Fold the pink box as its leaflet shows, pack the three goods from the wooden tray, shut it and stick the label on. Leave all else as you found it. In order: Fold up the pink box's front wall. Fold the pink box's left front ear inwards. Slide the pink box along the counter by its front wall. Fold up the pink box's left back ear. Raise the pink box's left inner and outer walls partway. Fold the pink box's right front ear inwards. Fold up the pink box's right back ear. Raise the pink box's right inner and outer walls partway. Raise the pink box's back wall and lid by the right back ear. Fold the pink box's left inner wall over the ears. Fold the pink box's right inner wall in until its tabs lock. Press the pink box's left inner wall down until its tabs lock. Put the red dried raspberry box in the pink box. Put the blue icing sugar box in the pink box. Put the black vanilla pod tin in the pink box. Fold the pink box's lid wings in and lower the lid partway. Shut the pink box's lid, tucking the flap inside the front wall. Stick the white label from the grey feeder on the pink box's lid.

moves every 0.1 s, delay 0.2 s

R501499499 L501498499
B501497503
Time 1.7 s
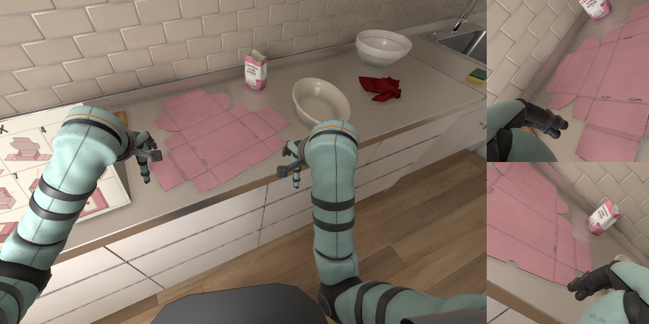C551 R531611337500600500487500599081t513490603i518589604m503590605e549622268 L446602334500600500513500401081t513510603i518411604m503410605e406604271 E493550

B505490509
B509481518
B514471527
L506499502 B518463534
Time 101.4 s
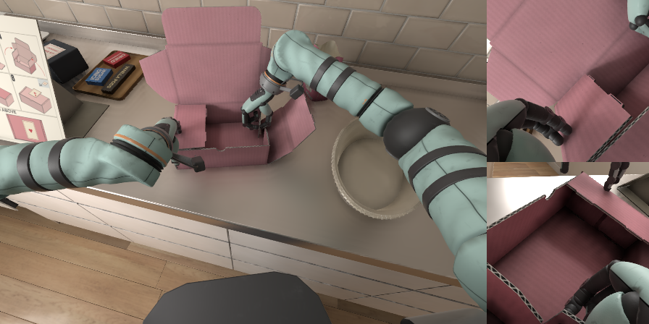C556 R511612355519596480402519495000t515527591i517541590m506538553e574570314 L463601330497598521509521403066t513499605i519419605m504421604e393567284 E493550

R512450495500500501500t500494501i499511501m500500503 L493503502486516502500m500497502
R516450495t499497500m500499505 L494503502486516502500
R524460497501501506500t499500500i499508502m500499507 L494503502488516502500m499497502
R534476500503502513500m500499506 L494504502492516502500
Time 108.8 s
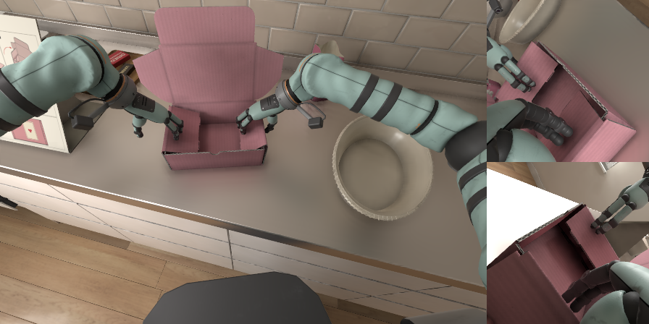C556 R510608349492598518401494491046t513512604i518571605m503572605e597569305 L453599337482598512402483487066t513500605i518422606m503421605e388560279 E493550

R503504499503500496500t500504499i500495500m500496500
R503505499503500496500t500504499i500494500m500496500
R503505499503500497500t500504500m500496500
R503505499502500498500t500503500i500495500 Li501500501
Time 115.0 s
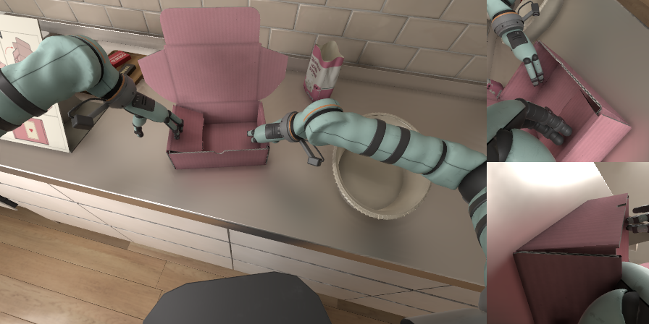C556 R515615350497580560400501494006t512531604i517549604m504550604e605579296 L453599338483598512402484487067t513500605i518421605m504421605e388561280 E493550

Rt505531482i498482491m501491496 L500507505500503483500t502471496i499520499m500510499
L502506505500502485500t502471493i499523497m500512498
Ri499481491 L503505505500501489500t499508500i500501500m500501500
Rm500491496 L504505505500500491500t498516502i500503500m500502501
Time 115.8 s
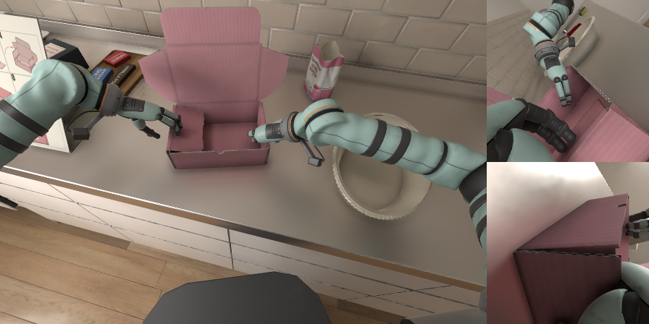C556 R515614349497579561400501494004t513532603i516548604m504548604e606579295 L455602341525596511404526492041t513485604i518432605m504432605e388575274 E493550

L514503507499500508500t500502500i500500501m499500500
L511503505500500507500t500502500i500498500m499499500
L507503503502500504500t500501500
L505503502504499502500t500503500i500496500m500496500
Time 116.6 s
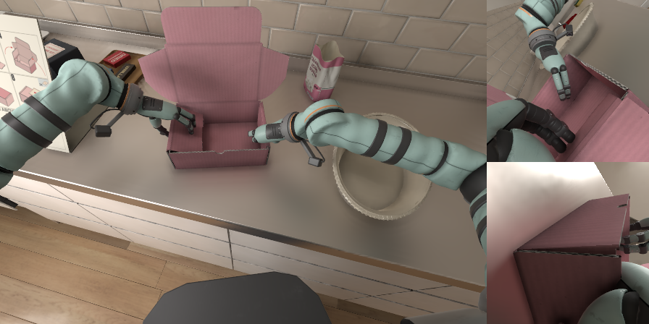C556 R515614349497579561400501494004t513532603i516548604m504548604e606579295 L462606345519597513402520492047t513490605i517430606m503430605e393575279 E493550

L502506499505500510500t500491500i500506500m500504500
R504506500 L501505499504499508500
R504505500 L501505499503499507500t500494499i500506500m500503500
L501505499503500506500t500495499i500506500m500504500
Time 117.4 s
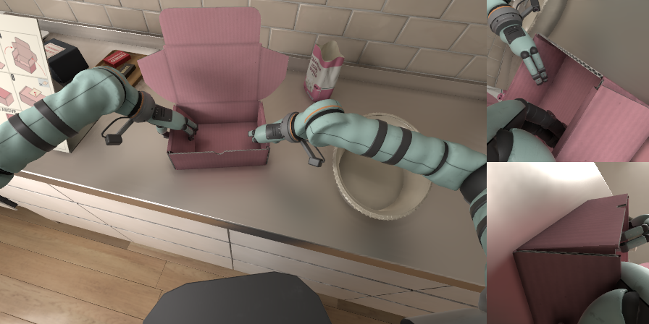C556 R515614349497579561400501494004t513532603i516548604m504548604e606579295 L461611345497597525400499492034t513481604i517435605m503435605e393573280 E493550

L498506499
L497504499501500497500t500497500i500503500m500502500
L495501499501500492500t500496499i500505500m500503500
R503505500 L493500500501500490500t500495499i500506500m500504500
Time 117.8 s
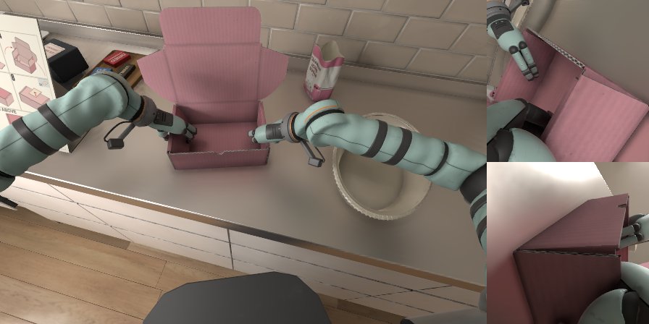C556 R515614349497579561400501494003t513532603i516548604m504548604e606579295 L460613345494596527400496492026t513477604i517438605m503438605e393574279 E493550

L493500500501500490500t500495499i500508499m500505499
L494500500501500493500t500495499
Lt501496499i500511498
Lt501496499m501508498
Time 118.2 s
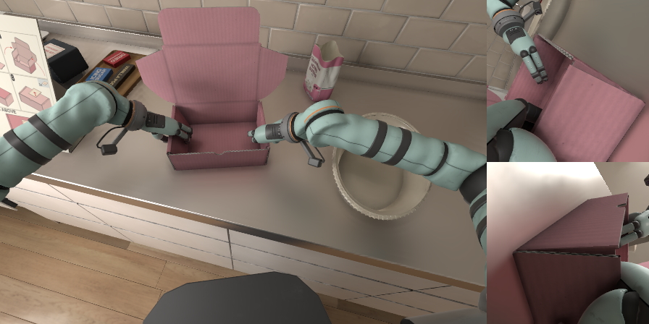C556 R515614349496579562400500493004t513532603i516548604m504549604e605579295 L458614345507596528401510492024t513472603i518436606m503437606e390579274 E493550

Lt501496499i500513498
Lt500495498
Lt500494498i499514497m500509497
Lt500494498i499515497
Lt500493497i499516496m500510497
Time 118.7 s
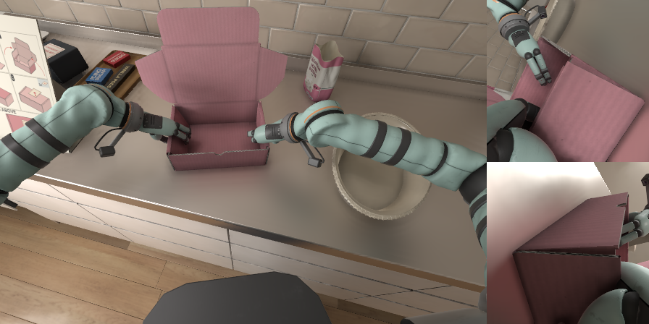C556 R514614349496579562400500493004t513532603i516548604m504549604e605579295 L458614345510595529401513493021t514470602i518436606m504436606e390579273 E493550

Lt501492497
Lt501491496i499517496m500510497
Lt501490496m500511497
Lt501489496i499518496
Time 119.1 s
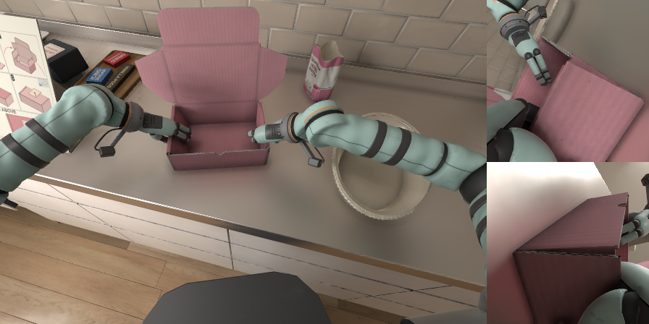C556 R514614349496579562400500493004t513532603i516548604m504549604e605579295 L458614345510595529401513493020t514469602i518436605m504436606e390579273 E493550

hold
Lt501488495i499519495m500512497
Lt501487495i499520495
Lt502486494
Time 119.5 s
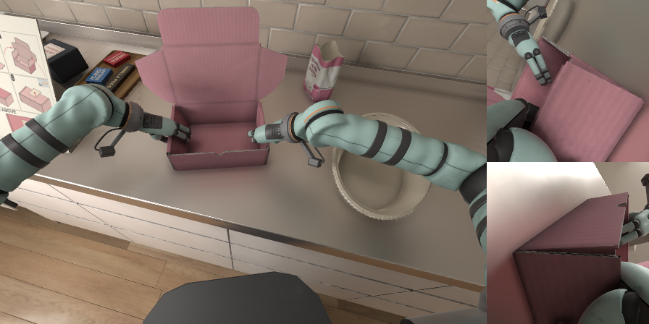C556 R515614349496579562400500493004t513532603i516548604m504549604e605579295 L458614345510595529401513493020t514469602i518436605m504437606e390579273 E493550

Lt502485493i499521494m500512496
Lt502484493i499521494m500513496
Lt502484493i499521494
Lt502483492
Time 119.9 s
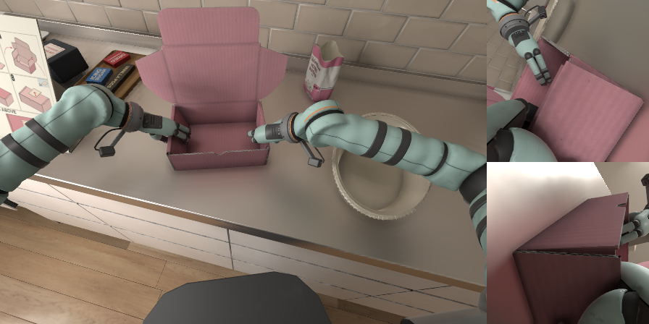C556 R515614349496579562400500493004t513532603i516548604m504549604e605579295 L458614345510595529401513493017t514468601i518438605m504438605e390579273 E493550

Lt502481491i499521494m500512497
Lt503480490i499521493
Lt503479489m500511496
Lt504478488i500518493m500510497
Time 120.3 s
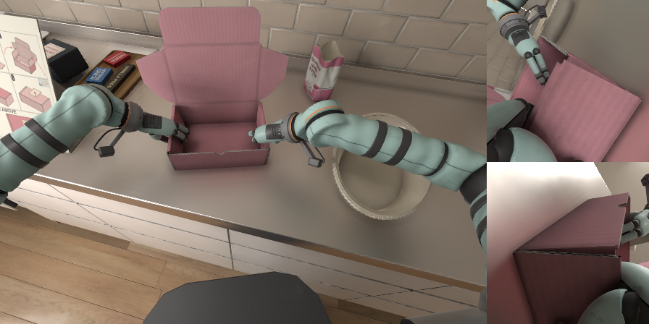C556 R515614349496579562400500493004t513532603i516548604m504549604e605579295 L457614345510595529401512493009t513465601i517445604m504444604e390579273 E493550

Lt503481490i501516494m500508497
Lt504478488i500518493m500509497
hold
L502501499507499505500t503483492i499515494m500508497
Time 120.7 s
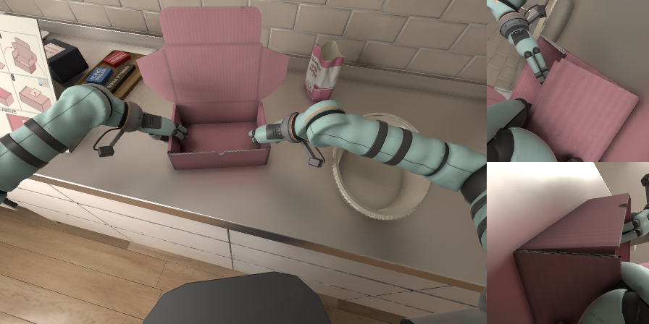C556 R515614349496579562400500493004t513532603i516548604m504549604e606579295 L457614345510595529401512492004t513463601i518448604m504447604e390579273 E493550

L502503498517497512500t502488495i501513496m500507498
L502504497524497512500t502493498i502509498m500505499
L502504497526499508500t501494498i501508498m500504499
L500505498520500503500t501494498i500506499m500503499
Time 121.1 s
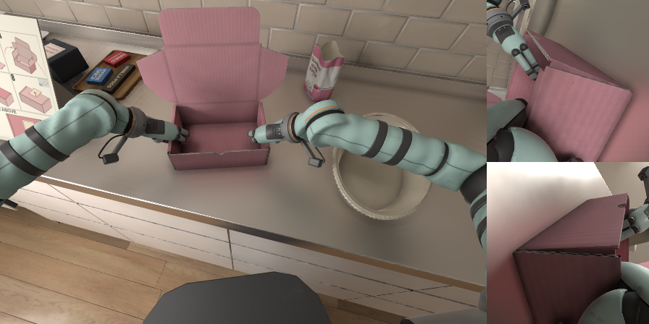C556 R515614349496579562400501493004t513532603i516548604m504549604e606579295 L457615345499589545400503491004t513464602i517448604m504447605e388580271 E493550

L499509499510500501500t500493497i499506498
L498512499t500492497i499507498m500504499
L498514500i500506498
L498514500t500492498
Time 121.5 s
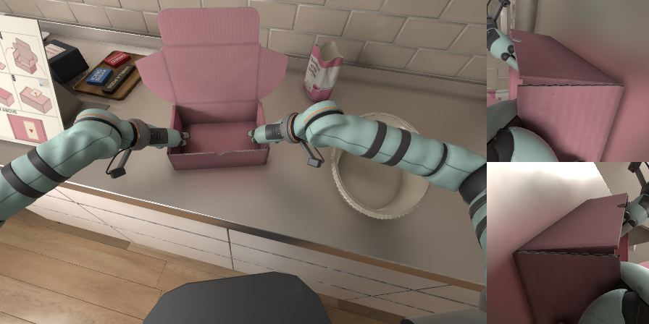C556 R515614350496578562400500494004t512532603i516548604m504549604e605580295 L458614345494579561401500489006t514467603i517449604m504448605e387585266 E493550

Lt500493498
hold
Li499505499
hold
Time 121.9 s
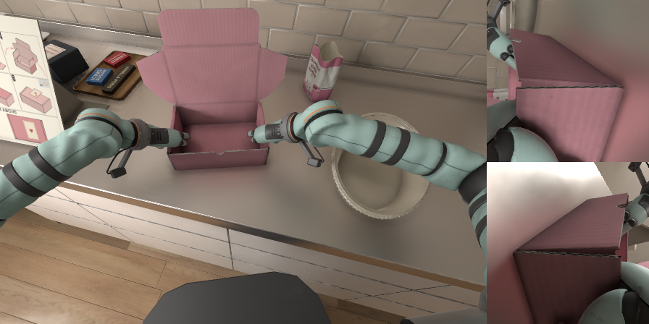C556 R514614350497579562400501494004t513532603i516548604m504549604e605580296 L458615345493580560401500489006t513468603i518450604m503449605e387584267 E493550

hold
L497513500
L497514500
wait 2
R502503501503498501500t503522489i500486494m500494497 L498510500t501493498i500504498m500502499
R500502501t501507498i500496499m500498500 L498507500505502500500t501495498i500503498
R499500501502498501500t500499500i500501500m500501500 L498504500504502500500t500498500i500501500m500501500
R499498500501498501500 L499501500503502500500t500501500i500499500m500499500
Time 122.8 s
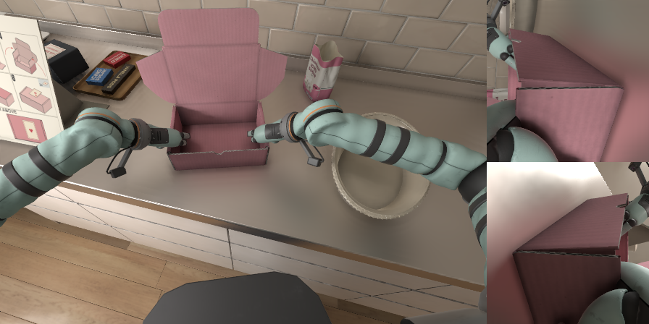C556 R514614350497579561400501494004t513532603i516548604m504549604e604579296 L458614345493580559401500489006t513468603i517450605m503449605e387584267 E493550

R498496500501498501500i500501500m500501500 L499497500503502499500t500501500i500499500m500498500
R497492499499499501500t500500499i500501500m500502500 L500492499501502499500t500502500i500498500m500497500
R498478493493500501500t500495499i500506500m500506500 L501477493495500498500t500502499i500497500m500497500
R501462487488501501500t500492500i501508500m500507500 L501462487488498497500t499506500i500494501m500495500
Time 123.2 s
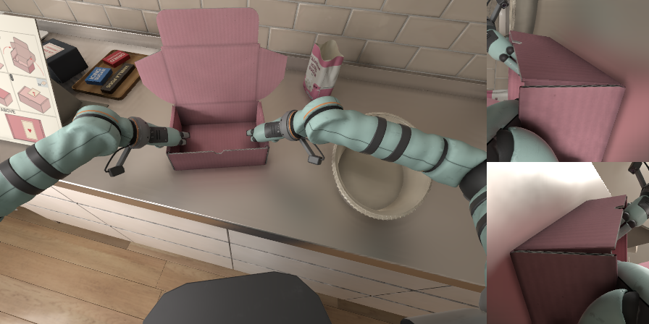C556 R514613349496580560400501492008t513529604i516550604m504550604e604578296 L457614344494581559400500490009t513470604i517449605m503448605e386583266 E493550

R504457483485503500500t500491501i501506501m500505501 L501456482485497497500t499508500
R507457480484505501500t500494501i501504501m500504501 L499458478485495496500t499506500i500498500m500498500
R514459473483509502500t500492501i501507501m500508501 L495463467484489495500t500507501i500495500m500496501
R522461465482514502500t500498500i501503500m500503500 L491467455483482494500t500503501i500498500m500498501
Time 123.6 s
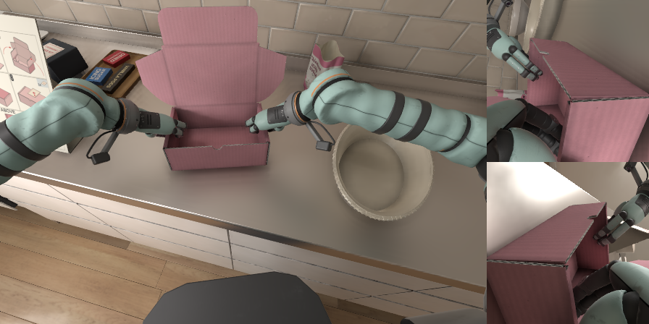C556 R514600344496588547400499494022t513522604i517556605m504556604e606566299 L458600339495589546401501487019t513475604i517444605m503443605e384572270 E493550

R527462460482516502500t500494500i500507500m499507500 L489468449483479494500t500507500i500493500m500494500
R529462459482517502500t500499500i500502500m499501500 L488469447483479494500t500502500i500498500m500498500
R529463460481517502500t500493500i500507500m500507500 L488470448482479493500t500507500i500493500m500493500
R526466464482516502500t500489500i500510500m500510500 L489473452483481494500m500495500
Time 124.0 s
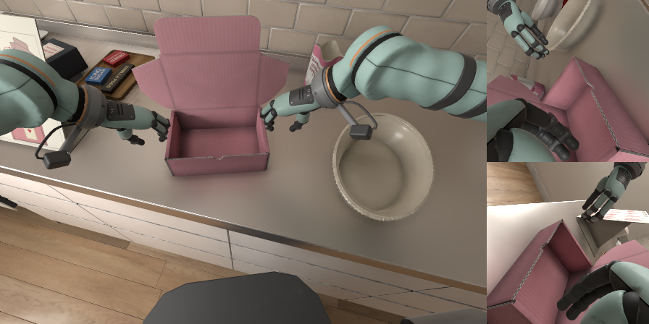C556 R523584329500597523401496514032t513517604i518562605m504562605e615550294 L454586321495597523407504464029t512481605i517440605m503440606e375556263 E493550

R516479478489510501500t500484500i500515500m500515500 L493483471489488497500
R506493492t500487500i500513500m500513500 L497494490
hold
hold
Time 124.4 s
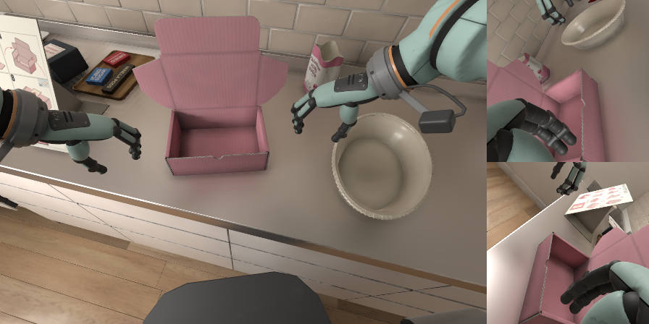C556 R533571315500600502406499535054t513506605i518573606m503573605e623535282 L450576302500600502420501440041t512487605i517434605m503434605e369541251 E493550

hold
hold
R501498497
R502498497 L501499498
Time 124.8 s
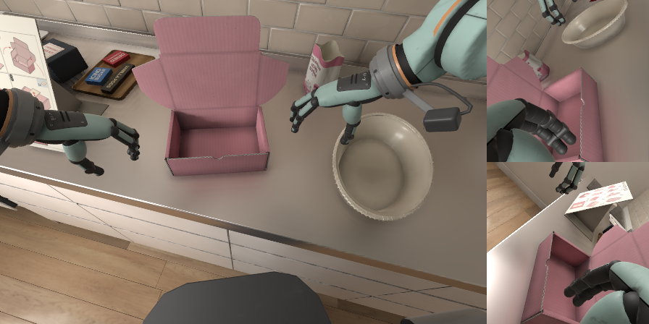C556 R534571315500600500407500536070t513498604i518581606m503581605e624535280 L450576302500600500420500440042t512488605i517433605m503433605e370540249 E493550

hold
L500499499
hold
hold
